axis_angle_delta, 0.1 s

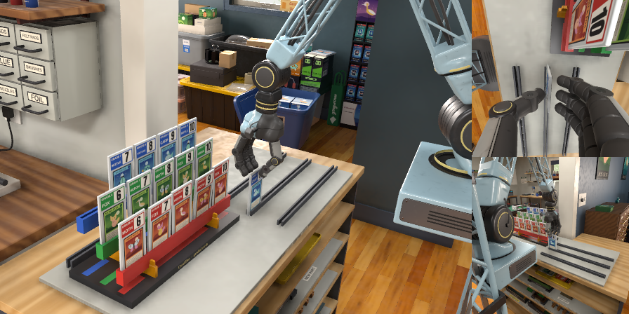R 580 62 153, 8 0 -100, 99 -7 8, 20, tips 0 -23 176, 30 20 178, 0 21 178, -30 21 178. Base. Camera 92 1245 743, 39 -83 -40, -89 -45 5

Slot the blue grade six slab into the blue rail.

position: 0.0 0.0 -4.0; rotation: 0.33 -0.53 -0.78 0.1; gripper: 1.1; thumb: 0.0 0.6 -0.1; index: 0.0 -0.3 0.0; middle: 0.0 -0.3 0.0; ring: 0.0 -0.3 0.0
base: 0.0 0.0 0.0
